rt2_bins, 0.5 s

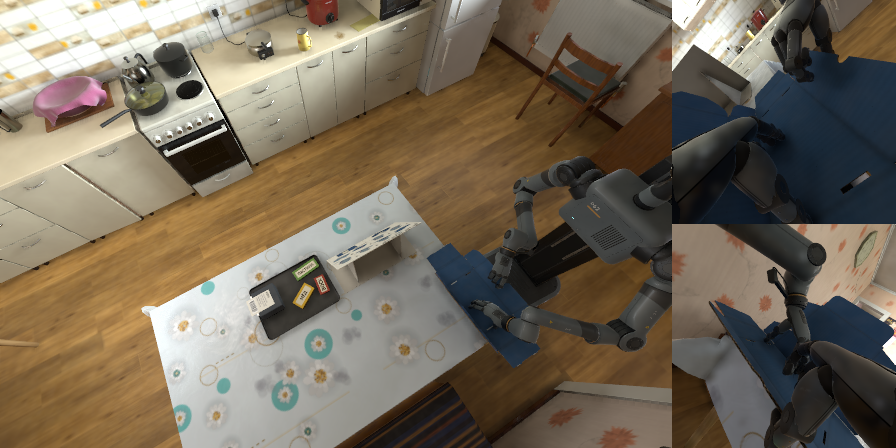R 447 -13 42, 28 22 -93, 76 54 36, 30, tips 18 14 109, 27 76 109, 6 44 75, -13 40 67. L 569 93 20, 8 0 -100, -12 99 -1, 96, tips 17 13 122, 29 -107 123, 6 -112 124, -18 -107 121. Base. Camera 1182 36 1403, -13 -43 -89, -90 42 -7

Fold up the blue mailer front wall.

0 170 122 136 96 171 89 186 128 129 127 128 128 128 128 128 128 128 128 128 128 128 128 128 128 128 14 129 128 128 128 128 128 128 132 129 128 128 128 128 128 128
